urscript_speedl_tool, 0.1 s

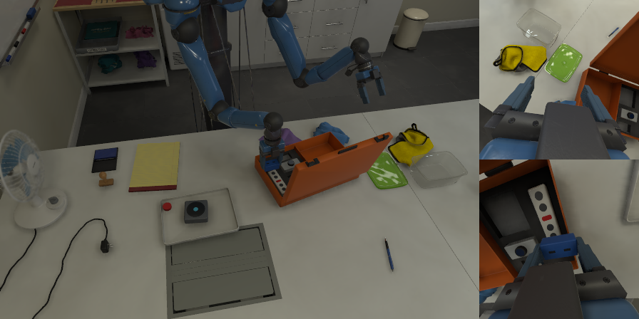R 130 1063 949, 2 100 -7, -95 0 -30, 65. L 583 887 1180, 36 77 -53, -83 0 -56, 94. Base. Camera 1182, 0 74 67, 100 0 0

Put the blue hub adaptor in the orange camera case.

speedl(in_tool([-0.123, -0.160, -0.007, 0.00, 0.01, -0.16]), a=5) # right
rq_move(96) # right
speedl(in_tool([0.000, 0.000, 0.000, 0.00, 0.00, 0.00]), a=5) # left
rq_move(0) # left
set_base([0.000, 0.000, 0.00])
